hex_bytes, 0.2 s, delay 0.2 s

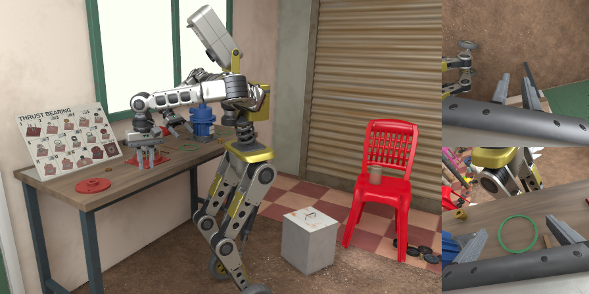R -198 510 1835, 65 60 -47, -58 0 -81, 110. L -246 409 1076, 0 100 0, -91 0 -41, 24. Base. Camera 591, 0 31 95, 100 0 0

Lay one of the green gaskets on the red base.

800800800800800800000800800800800800800C8A800800800
